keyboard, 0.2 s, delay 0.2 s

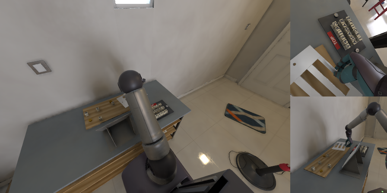R -69 673 637, -41 84 36, 69 54 -48, 2, tips 17 37 124, 21 54 125, 5 53 125, -13 47 120, -28 51 109. Base. Head -31 44. Camera 1517, 0 70 71, 100 0 0

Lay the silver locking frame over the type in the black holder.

> d13 r1 w11 q9 x2
